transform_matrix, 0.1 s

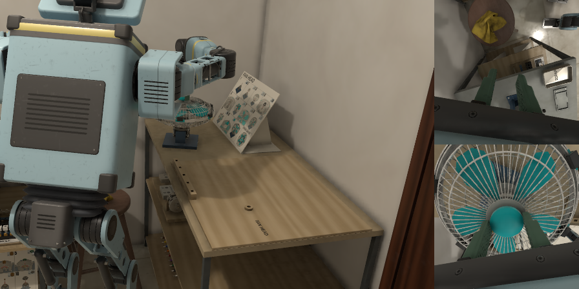R 609 -229 217, 0 1 -100, -78 -63 0, 51. L 464 221 239, 0 0 -100, -98 17 0, 32. Base. Camera -1245 -502 754, 93 6 -37, 9 -99 7
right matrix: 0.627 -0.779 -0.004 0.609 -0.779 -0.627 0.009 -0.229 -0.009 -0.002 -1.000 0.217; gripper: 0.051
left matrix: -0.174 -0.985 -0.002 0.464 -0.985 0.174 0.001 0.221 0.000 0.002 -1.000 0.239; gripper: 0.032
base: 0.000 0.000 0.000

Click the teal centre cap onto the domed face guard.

right matrix: 0.627 -0.779 -0.005 0.609 -0.779 -0.627 0.010 -0.228 -0.010 -0.003 -1.000 0.213; gripper: 0.041
left matrix: -0.174 -0.985 -0.001 0.464 -0.985 0.174 0.001 0.221 -0.001 0.001 -1.000 0.240
